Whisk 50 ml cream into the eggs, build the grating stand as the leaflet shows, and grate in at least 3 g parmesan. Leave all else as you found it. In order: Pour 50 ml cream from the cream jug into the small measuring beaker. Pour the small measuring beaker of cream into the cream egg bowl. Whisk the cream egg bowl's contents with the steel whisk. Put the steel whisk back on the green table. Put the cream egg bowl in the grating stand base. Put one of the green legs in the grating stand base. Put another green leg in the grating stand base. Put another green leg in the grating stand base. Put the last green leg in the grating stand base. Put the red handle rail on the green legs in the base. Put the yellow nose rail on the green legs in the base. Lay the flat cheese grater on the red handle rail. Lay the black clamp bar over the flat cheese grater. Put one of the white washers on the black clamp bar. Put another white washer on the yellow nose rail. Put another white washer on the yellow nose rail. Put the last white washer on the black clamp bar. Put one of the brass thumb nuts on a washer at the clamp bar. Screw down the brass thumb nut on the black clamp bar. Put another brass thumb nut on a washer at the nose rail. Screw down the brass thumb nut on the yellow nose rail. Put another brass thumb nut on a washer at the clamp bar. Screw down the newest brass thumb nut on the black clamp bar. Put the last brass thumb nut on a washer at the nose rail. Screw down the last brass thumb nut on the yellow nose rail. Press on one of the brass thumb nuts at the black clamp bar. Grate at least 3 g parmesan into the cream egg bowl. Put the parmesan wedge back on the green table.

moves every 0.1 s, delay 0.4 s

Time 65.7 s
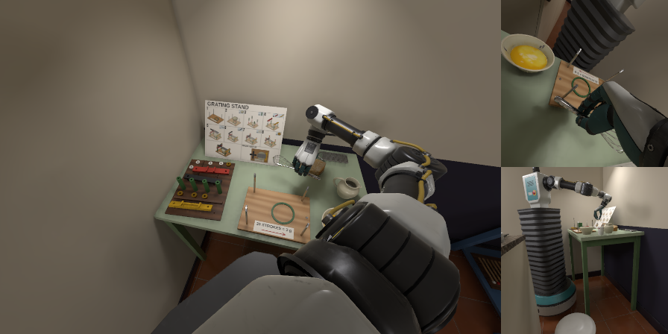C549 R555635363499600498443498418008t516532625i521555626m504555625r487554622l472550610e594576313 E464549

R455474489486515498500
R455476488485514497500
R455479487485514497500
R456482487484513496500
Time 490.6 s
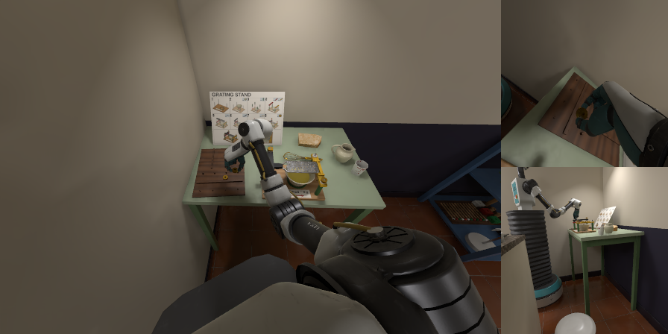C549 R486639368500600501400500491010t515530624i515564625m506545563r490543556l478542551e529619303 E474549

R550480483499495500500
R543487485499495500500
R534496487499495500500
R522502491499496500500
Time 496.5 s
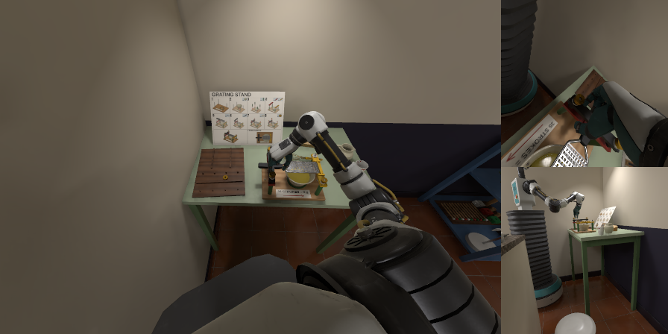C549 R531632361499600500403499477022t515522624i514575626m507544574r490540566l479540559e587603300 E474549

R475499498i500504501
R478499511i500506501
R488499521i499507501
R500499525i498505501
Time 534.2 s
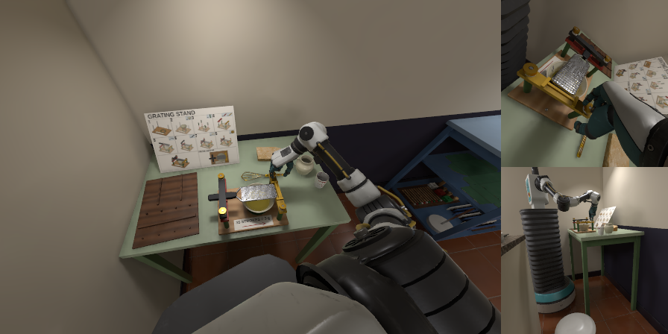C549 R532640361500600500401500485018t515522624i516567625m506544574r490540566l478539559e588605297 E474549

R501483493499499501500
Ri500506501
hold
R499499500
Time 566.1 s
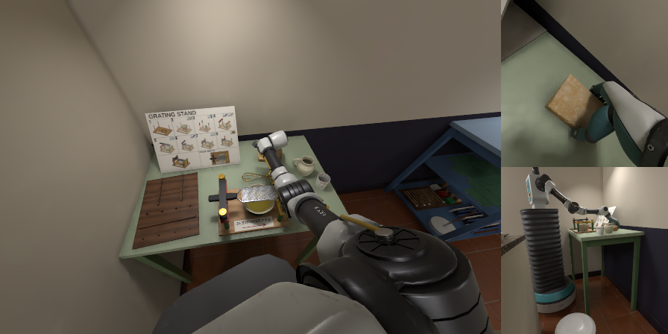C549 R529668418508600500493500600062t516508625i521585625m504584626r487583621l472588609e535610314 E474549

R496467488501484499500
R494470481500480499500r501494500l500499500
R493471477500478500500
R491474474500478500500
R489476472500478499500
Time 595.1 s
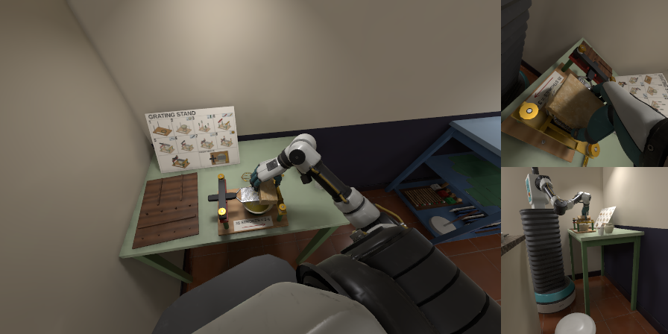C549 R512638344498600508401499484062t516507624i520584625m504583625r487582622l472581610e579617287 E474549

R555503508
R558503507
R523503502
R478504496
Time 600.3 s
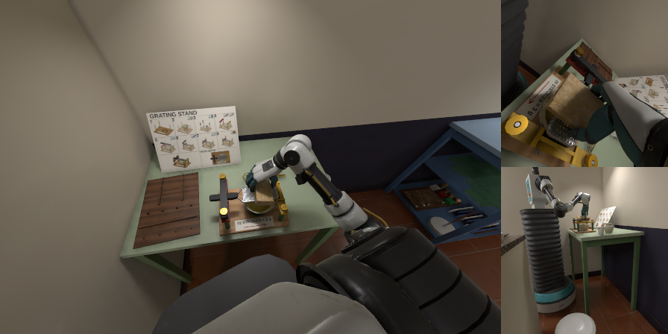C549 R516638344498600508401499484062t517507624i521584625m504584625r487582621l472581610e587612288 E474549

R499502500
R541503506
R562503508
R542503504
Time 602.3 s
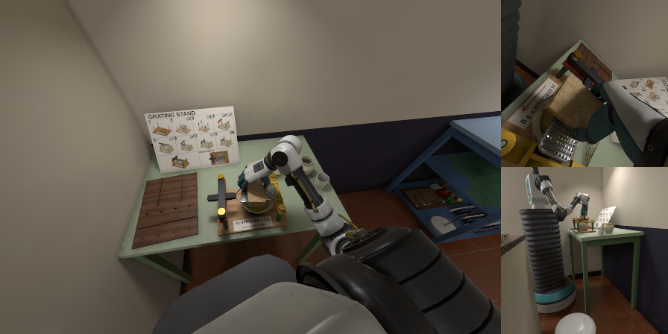C549 R502638342498600508401499484062t516507624i520583626m504583625r487582621l472581610e565625286 E474549

R500503498
R458504493
R438503491
R457502494
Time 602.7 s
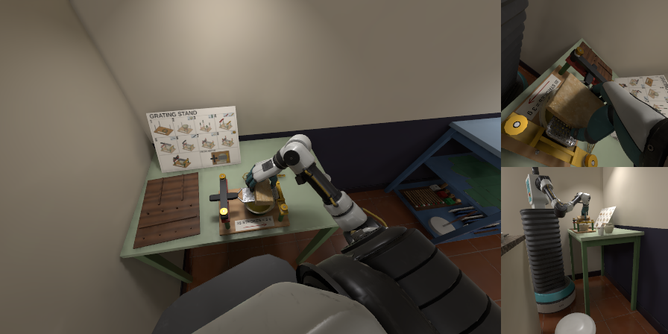C549 R516638344498600508401499484062t516508624i521584625m504584625r487583622l472581610e586612288 E474549

R500502500
R541503506t502543490i499478497
R562503508
R542503504
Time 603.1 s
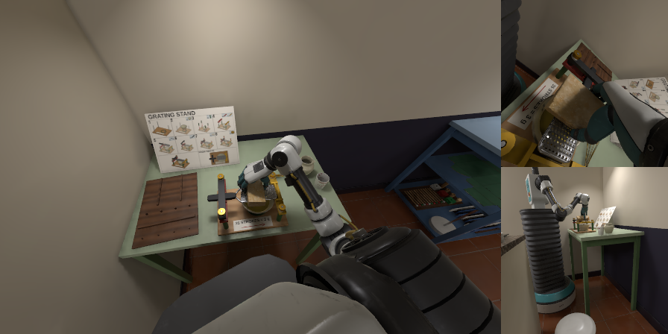C549 R501638342498600508401499484062t516507624i521584625m504583625r488582622l472581610e558628285 E474549

R500504498
R458504493
R438503491
R456502494
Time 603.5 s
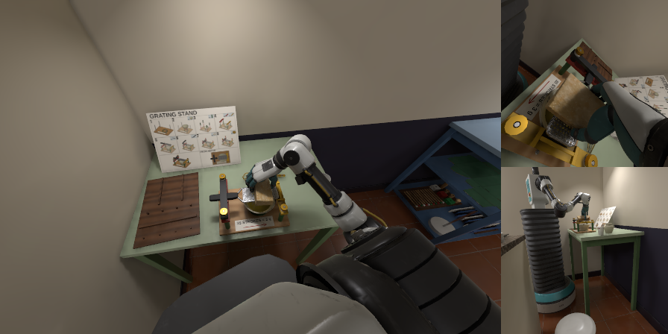C549 R515638344498600508401499484062t516508624i520584625m504584625r487583622l472581610e580617287 E474549

R499502500
R541503506
R563503508t503542491i500477497m501488498r500494499
R543503504
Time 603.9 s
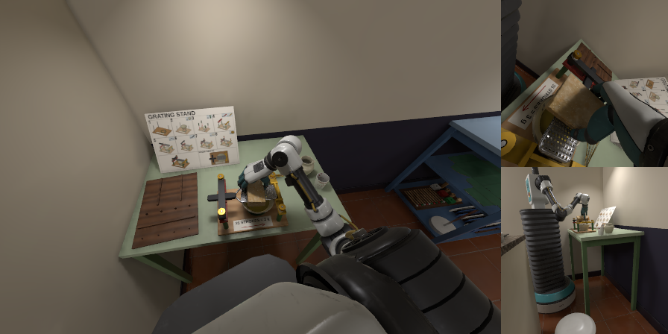C549 R501638342498600508401499484062t516507624i520584625m504583625r487582622l472581610e558628285 E474549

R500504498
R458504493
R437503491
R445502492
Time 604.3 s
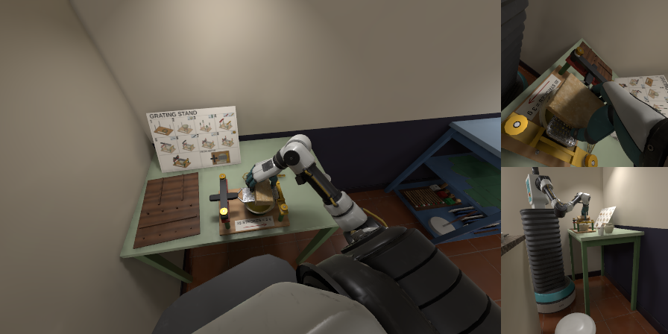C549 R515638344498600508401499484061t517508624i520584625m504584625r487582621l472581610e581617287 E474549

R467502495
hold
Rt500543490
hold
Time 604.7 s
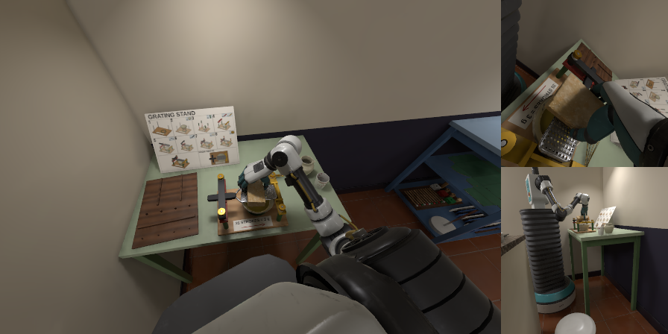C549 R502638342498600508401500484061t518507624i520584625m504583625r487581621l472581610e565625286 E474549

R504503500
R521503503
R542503506
R558503508
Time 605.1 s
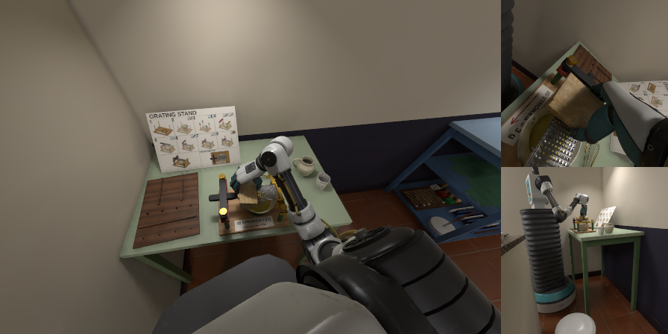C549 R497638341498600508401499484061t518507624i520584625m504583625r487582621l472581610e552630284 E474549

R556503507
R519503501
R477503495
R445503491
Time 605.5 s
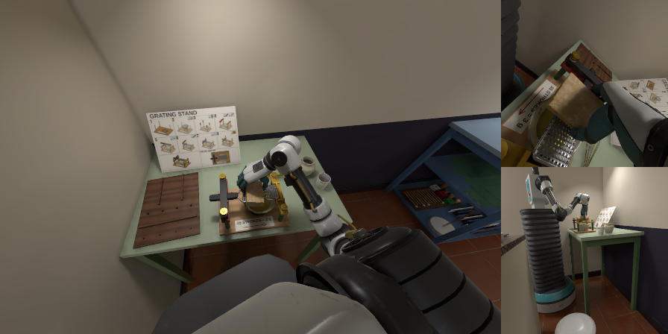C549 R510638343498600508401500484061t518508624i520585625m504584625r487582621l472581610e576620287 E474549

R442503491
R477502497
R521503503
R555503508
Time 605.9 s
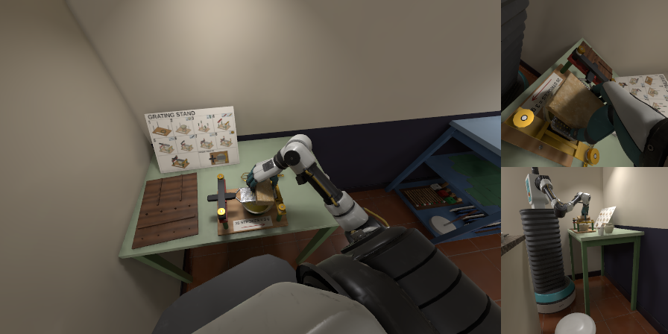C549 R510638343498600508401499484061t517507624i520584625m504583625r487582621l472581610e579617287 E474549

R558503507
R522503502t499542491
R478504496
R445503492
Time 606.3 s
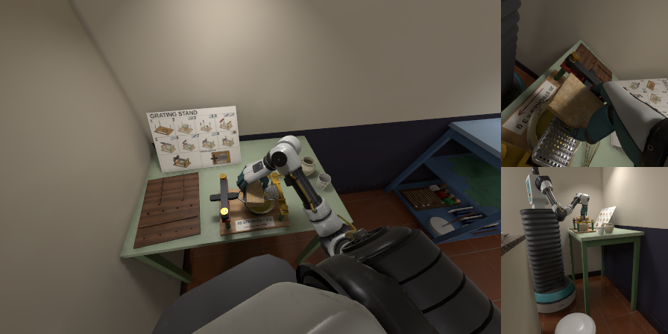C549 R510638343498600508401500484061t517508624i520584625m504584625r487582621l472581610e577621287 E474549

R441502491
R476502497
R521503503t502544490
R556503508
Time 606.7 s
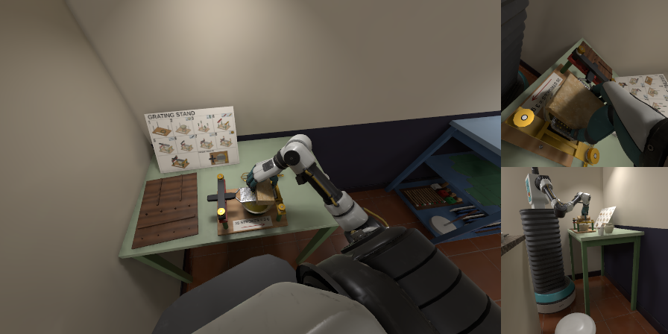C549 R507638343498600508401499484062t515506624i520583625m504583625r487582621l472581610e569623286 E474549

R559503507
R523503501t503542490
R477504496
R444503491
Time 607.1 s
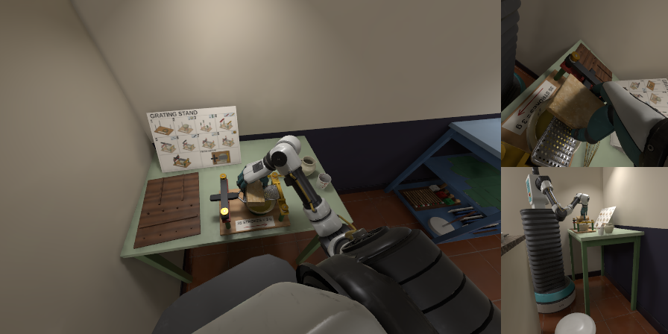C549 R510638343498600508401500484062t515507624i520584625m504584625r487583621l472581610e576621287 E474549

R440502491
R477502496
R521503503
R556503508
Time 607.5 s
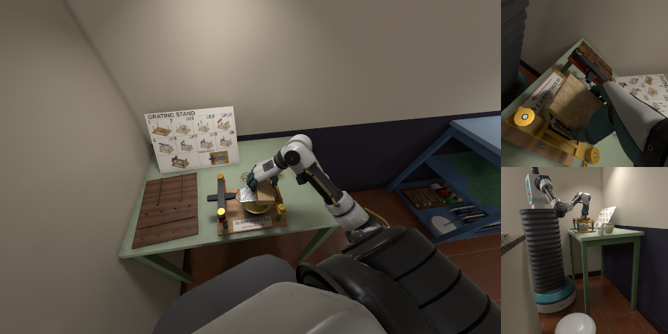C549 R507638343498600508401499484062t516506624i520583625m504583625r487582621l472581610e569623286 E474549

R559503508
R523503502
R478504496
R445503491
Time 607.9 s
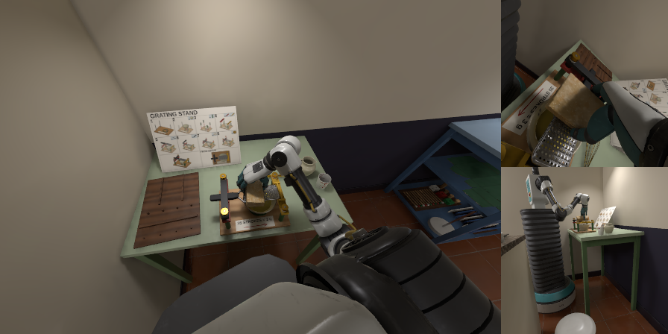C549 R507638343498600508401500484061t517507624i520584625m504584625r487582621l472581610e567626286 E474549

R441503491
R477502497
R521503503
R555503508
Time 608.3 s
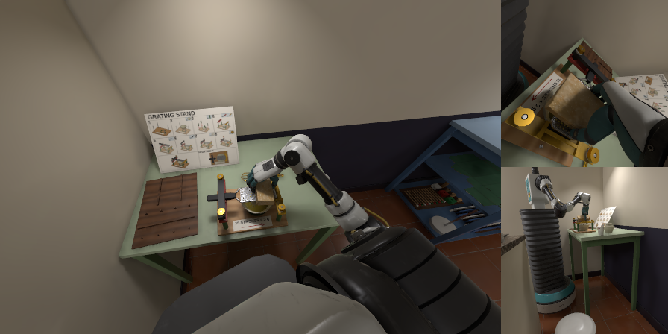C549 R509638343498600508401499484062t517507624i520583625m504583625r487582621l472581610e579617287 E474549

R558503507
R522504501
R478504495
R445504491
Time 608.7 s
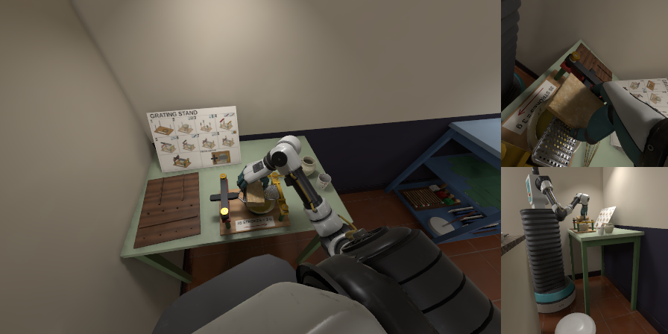C549 R507638343498600508401500484061t517507624i520584625m504583625r487582621l472581610e567626286 E474549

R440503491
R475502497
R521503503
R555503508
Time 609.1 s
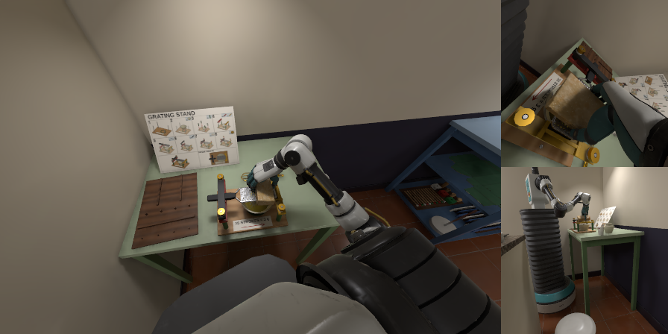C549 R507638343498600508401499484062t517507624i520583625m504583625r487582621l472581610e569623286 E474549

R559503507
R522503502
R478504496
R445503492
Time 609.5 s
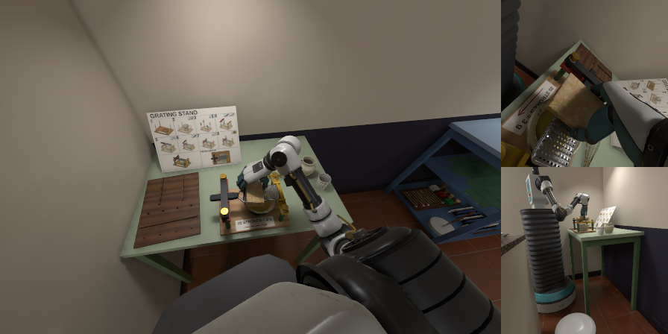C549 R510638343498600508401500484061t517507624i520584625m504583625r487582621l472581610e577620287 E474549

R441502491
R476502496
R521503503
R555503508
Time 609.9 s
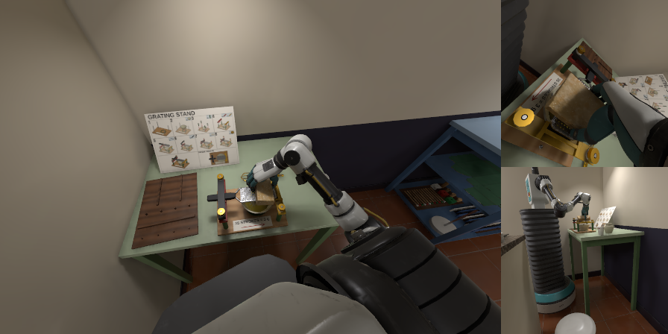C549 R507638343498600508401499484061t517507624i520584625m504583625r487582621l472581610e569623286 E474549

R559503508
R523503501
R478504495
R445503491
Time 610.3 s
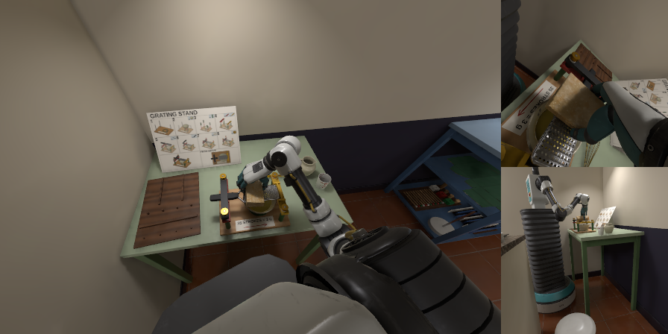C549 R507638343498600508401500484061t517507624i520584625m504583625r487582621l472581610e566626286 E474549

R441503491
R477502497
R521503503
R555503508t500543490i501477497
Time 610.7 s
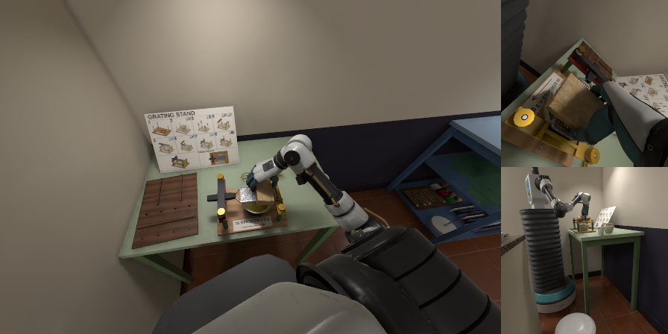C549 R507638343498600508401499484061t517507624i520584625m504583625r487582621l472581610e569623286 E474549

R558503507
R523504502
R478504496
R445503492
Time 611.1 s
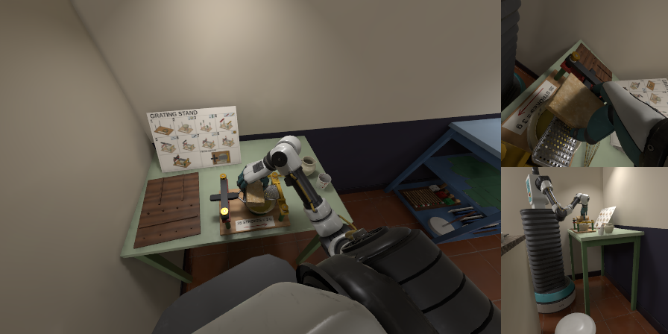C549 R510638343498600508401499484061t517507624i520584625m504583625r487582621l472581610e576621287 E474549

R441502491
R477502496
R522503503
R555503508
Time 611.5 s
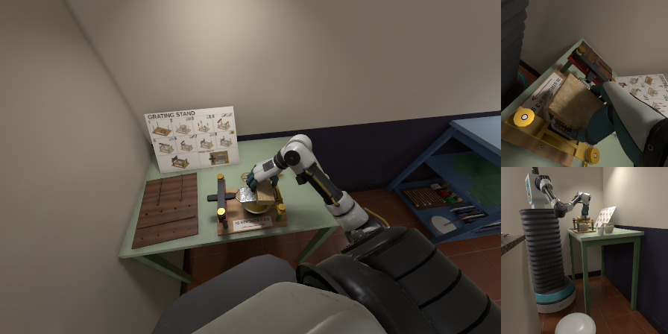C549 R509638344498600508401499484062t516507624i521583625m504583625r487582621l472581610e579617287 E474549

R558503507
R522503501
R479504496t502542491
R445503492
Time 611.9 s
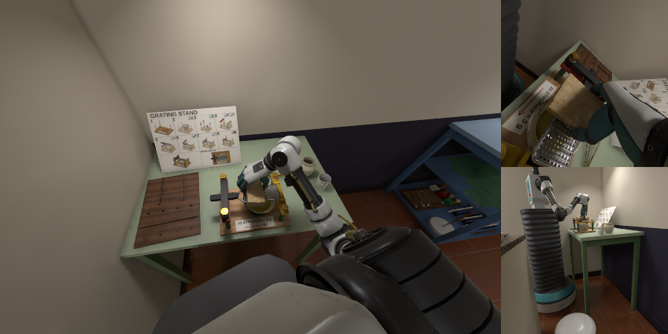C549 R510638343498600508401499484062t516507624i521584625m504583625r487582621l472581610e577621287 E474549

R441503491
R476502496
R521503503
R556503508t503544491i499478497
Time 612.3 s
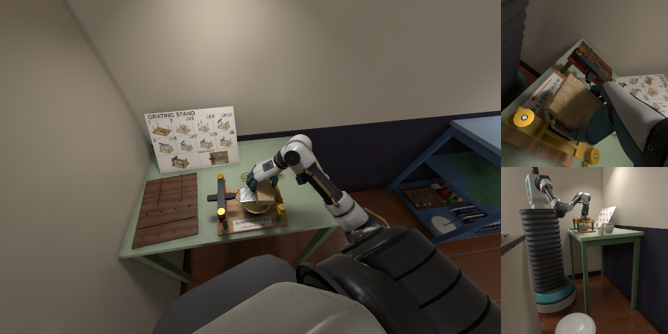C549 R509638343498600508401499484062t516506624i521583625m505583625r487582621l472581610e579617287 E474549

R559503508
R523504501
R481504496
R466503494
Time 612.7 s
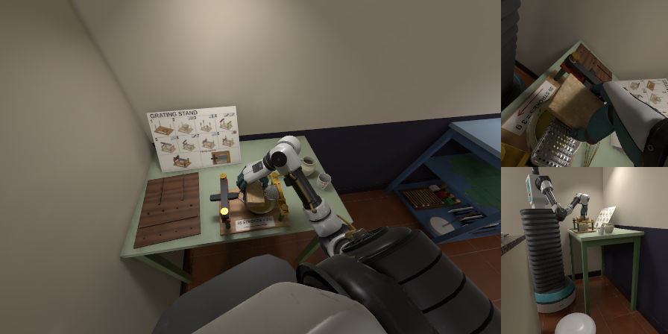C549 R507638343498600508401499484062t517507624i521584625m505583625r487582621l472581610e566626286 E474549

R475503496
hold
hold
hold
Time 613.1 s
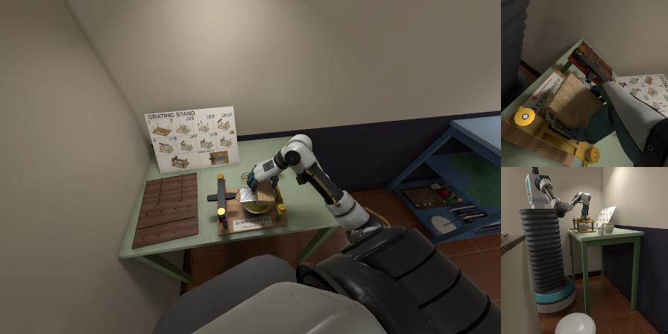C549 R509638343498600508401499484062t517507625i520583625m504583625r487582621l472581610e573621287 E474549

hold
hold
R501488503500504499500
R503475508500509499500
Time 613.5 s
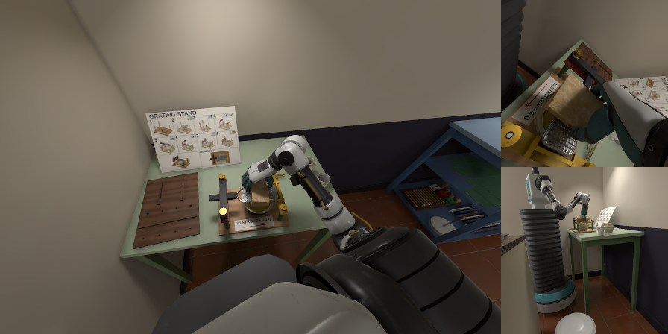C549 R508638343498600508401499484061t518507625i520584625m504583625r487582621l472581610e573622286 E474549

R506472520500515499500
R508482529500519499500t500542490
R511495538500521499500
R513501544501521499500
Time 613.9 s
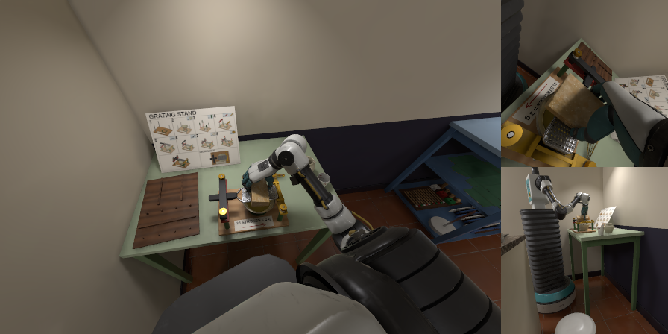C549 R509636343499600508401500487061t518507625i520584625m504583625r487582621l472581610e573621287 E474549

R514505547501521499500
R514507548501522499500
R513510547501522499500
R513511546501522499500
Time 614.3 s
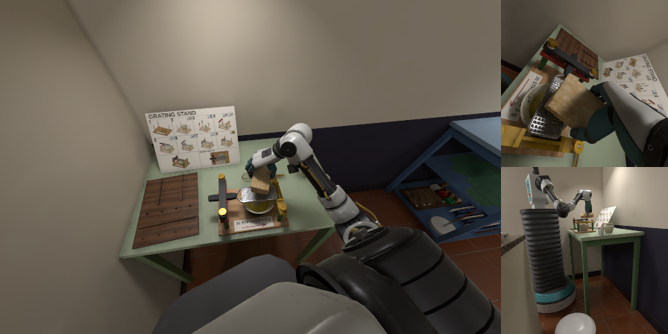C549 R512631355502600507401501510061t518507625i520584625m504583625r487582621l472581610e575617292 E474549

R512511544501521499500
R512511543502521499500
R511512541502521500500
R511513539502522500500
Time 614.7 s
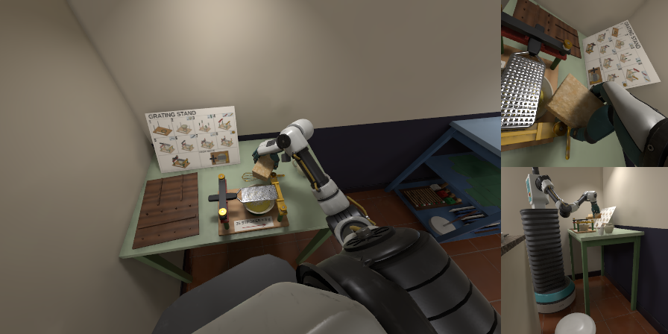C549 R518635373505600507407502538061t518507625i520584625m504583625r487582621l472581610e570617296 E474549

R510513536501522500500
R509513535501522500500
R508513533501521500500
R507513531501521500500
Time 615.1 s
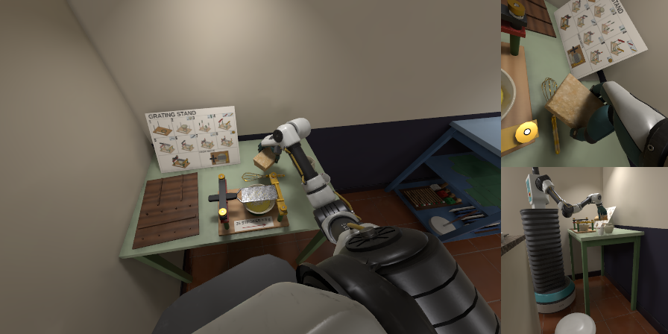C549 R523640389507600506421502561061t518507625i520584625m504583625r487582621l472581610e562618300 E474549

R506513529501521501500
R506514527501522501500
R505515525501522501500t499542490
R505517522501522500500
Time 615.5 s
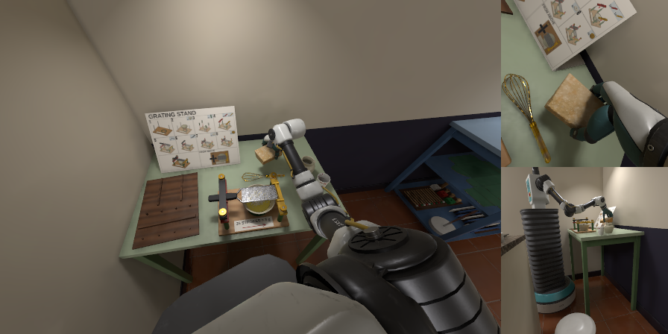C549 R527647403508600503444502583062t518507625i520584625m504583625r487582621l472581610e551616306 E474549

R503519519501521500500
R502521515501521500500
R500522509501516500500
R500522503501511500500
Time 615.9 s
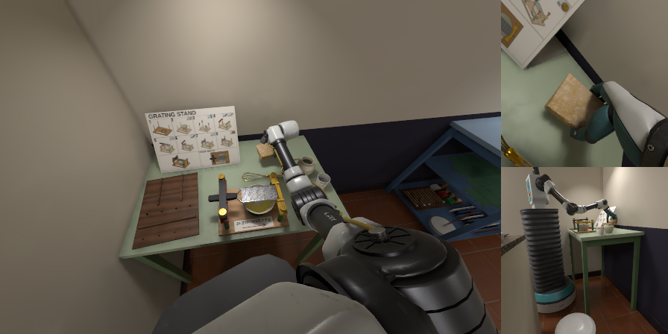C549 R529654413507600501469501595062t517507625i520584625m504584625r487582621l472581610e543613311 E474549

R500520500
R500516499
R499508499
hold
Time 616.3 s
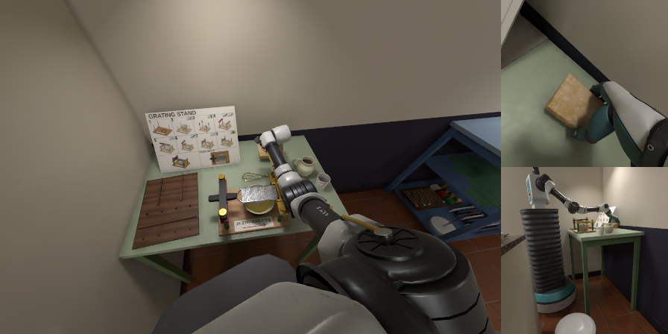C549 R530662418507600500489501599062t517507625i520584625m504584625r487582621l472581610e537610314 E474549

hold
hold
R500499498
R500500497
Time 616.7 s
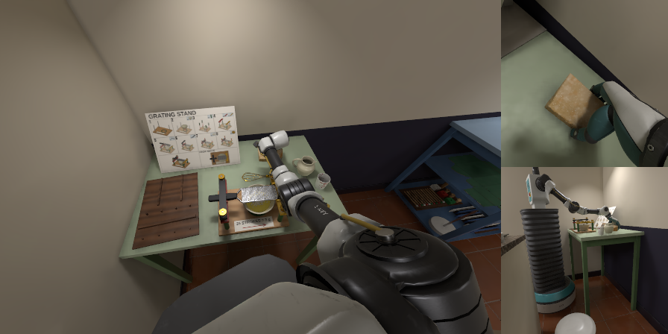C549 R530668418507600500492500600062t517507625i520584625m504584625r487582621l472581610e535609315 E474549

R499502497
R499503497
R500497499
hold
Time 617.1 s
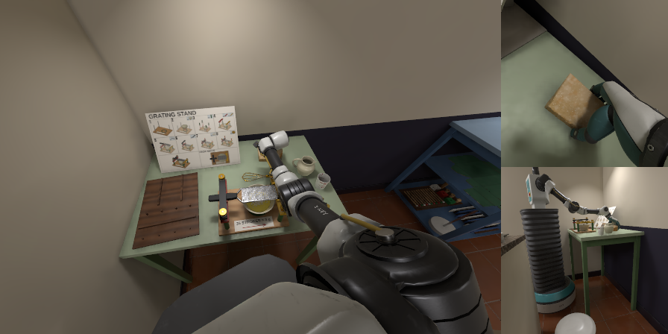C549 R530668418507600501492500600062t517507625i520584625m504584625r487582621l472581610e535609315 E474549

hold
hold
hold
hold
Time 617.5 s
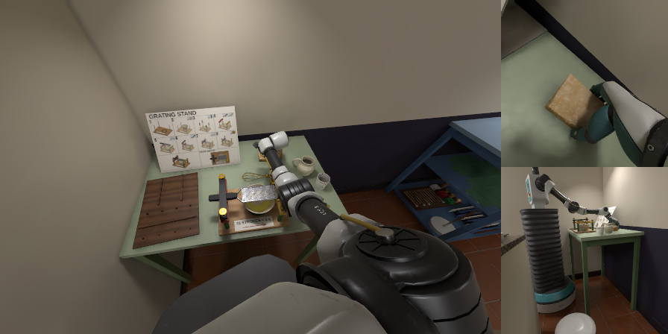C549 R530668419507600501492500600062t516507625i521584625m504584625r487582621l472581610e535609315 E474549

R500498498t500526497i500486499m500493499r501496500
Rt500505500i500498500m500499500r500499500
Rt500498500i500502500m500502500r500502500l500502500
Rt500497500i500504500m500504500r500504500
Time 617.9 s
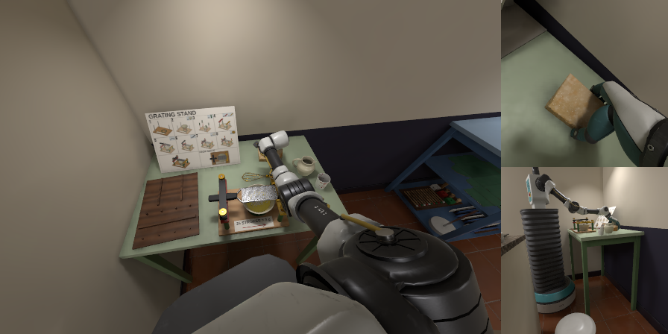C549 R530668418507600500492500600062t516507625i521584625m504584625r487582621l472581610e535609315 E474549

R499498499t500492499i500508500m500508500r500508500l500506500
R499498499t499485498i500514500m500515500r500514500l500514497
Rt499489499i500511500m500512500r500512500
Rt499496500m500507500r500509500l500510496
